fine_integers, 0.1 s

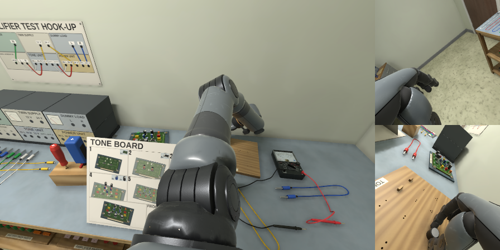R -32 -757 31, 4 0 -100, 98 -21 4, 5, tips 15 30 123, 25 59 124, 6 44 70, -13 40 62. L 556 242 384, 0 0 -100, -100 0 0, 96, tips 17 13 122, 29 -106 123, 6 -107 125, -18 -107 121. Base. Head -83 35. Camera 61 -87 607, 10 -81 -58, -99 -12 0
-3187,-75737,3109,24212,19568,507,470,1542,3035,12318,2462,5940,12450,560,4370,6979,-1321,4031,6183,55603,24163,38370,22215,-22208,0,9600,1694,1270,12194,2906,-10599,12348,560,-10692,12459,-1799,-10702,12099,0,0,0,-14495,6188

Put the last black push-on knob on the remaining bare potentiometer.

-3190,-75741,3111,24210,19568,509,0,1825,4027,12059,2361,4931,12148,560,4370,6775,-1319,4030,5990,55598,24166,38370,22214,-22208,2,9600,1694,1270,12194,2906,-10599,12348,560,-10692,12459,-1799,-10702,12099,-1,1,-3,-14474,6190
